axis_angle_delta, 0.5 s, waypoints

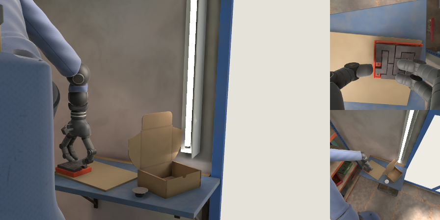R 594 -590 55, 0 0 -100, 94 33 0, 43, tips 0 -34 159, 15 32 160, -15 32 160. Base. Camera -735 -10 516, 79 -59 -17, -60 -80 3

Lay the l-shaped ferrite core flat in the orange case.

position: 1.0 -0.6 8.3; gripper: 4.3; thumb: 0.0 0.0 0.0; index: 0.0 0.0 0.0; middle: 0.0 0.0 0.0
base: 0.0 0.0 0.0
